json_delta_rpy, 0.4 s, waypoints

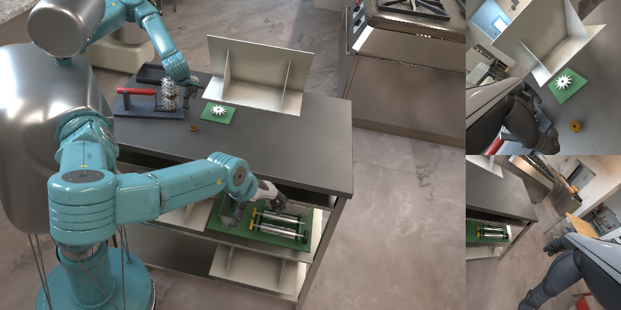R 386 -442 197, 0 0 -100, 100 0 0, 96, tips 15 -12 123, 21 106 124, 4 106 125. L 477 158 120, 1 -1 -100, -66 -75 0, 36, tips 15 -11 114, 15 -80 112, 7 -43 75. Base. Camera 2 -919 904, 40 64 -66, 88 -46 9

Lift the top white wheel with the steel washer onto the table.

{"right": {"position": {"x": -0.1, "y": 0.1, "z": 0.1}}, "left": {"position": {"x": -13.0, "y": 44.9, "z": 52.1}, "rotation": {"roll": 0.2, "pitch": -0.4, "yaw": 0.0}, "grip": 0.32, "thumb": {"thumb_x": 0.0, "thumb_y": -4.9, "thumb_z": -1.6}, "index": {"index_x": -0.1, "index_y": 4.6, "index_z": -0.8}, "middle": {"middle_x": -0.1, "middle_y": 0.0, "middle_z": -2.7}}, "base": {"forward": -0.2, "left": 0.1, "turn_left": 0.0}}
